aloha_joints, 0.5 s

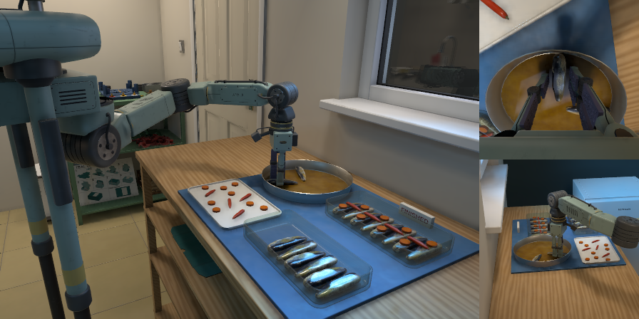R joints -25 100 84 99 -101 -94 -36, 685 -220 38, 0 0 -100, 63 78 0, 36. Torso joints 617. Base. Camera -75 -880 451, 63 70 -34, 74 -67 0
[-0.436, 1.747, 1.470, 1.735, -1.763, -1.644, -0.632, 0.30, 0.617, 0.000, 0.000, 0.000]

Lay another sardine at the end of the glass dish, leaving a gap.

[-0.440, 1.758, 1.480, 1.741, -1.768, -1.628, -0.633, 0.18, 0.618, 0.000, 0.000, 0.000]
